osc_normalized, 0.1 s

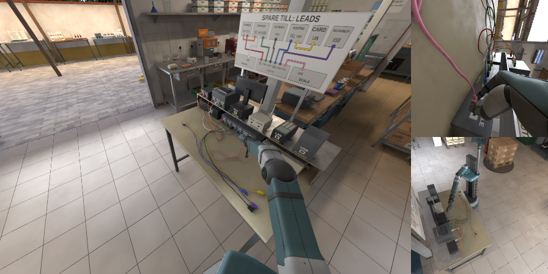R 814 354 53, 73 -22 -64, 32 95 3, 0, tips 17 33 124, 16 59 126, 5 38 70. Base. Head 32 42. Camera 11 217 766, 63 40 -67, 54 -84 0

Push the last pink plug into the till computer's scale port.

[0.017, -0.012, -0.001, 0.000, 0.004, -0.015, 1.00, 0.000, 0.000, 0.000, 0.000, 0.000, 0.000, 0.000, 0.000, 0.000, 0.000, 0.000, 0.000, 0.000, 0.000]
